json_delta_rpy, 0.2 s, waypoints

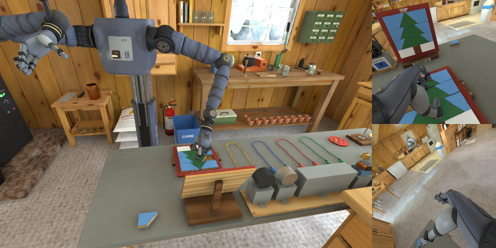R 530 -54 1310, 53 67 -52, 71 -69 -17, 96, tips 15 -12 123, 21 106 124, 4 106 125, -13 107 122, -28 104 102. L 367 417 849, 14 -43 -89, -96 -29 -1, 31, tips 16 -15 107, 16 -79 108, 6 -44 69, -10 -41 60, -22 -40 55. Base. Camera 1040 457 1428, -85 -10 -51, -13 99 2

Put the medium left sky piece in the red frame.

{"right": {"position": {"x": -0.7, "y": -0.7, "z": 0.6}, "thumb": {"thumb_x": 0.0, "thumb_y": 0.1, "thumb_z": 0.0}}, "left": {"position": {"x": 9.9, "y": -34.6, "z": 6.7}, "rotation": {"roll": 0.0, "pitch": 0.0, "yaw": -0.5}, "thumb": {"thumb_x": 0.4, "thumb_y": 0.0, "thumb_z": 0.5}, "index": {"index_x": 0.0, "index_y": 1.0, "index_z": 0.0}, "middle": {"middle_x": 0.0, "middle_y": 0.4, "middle_z": 4.3}, "ring": {"ring_x": 0.0, "ring_y": -0.5, "ring_z": 2.6}, "little": {"little_x": 0.9, "little_y": 0.9, "little_z": 2.5}}, "base": {"forward": 0.2, "left": 0.0, "turn_left": 0.0}}
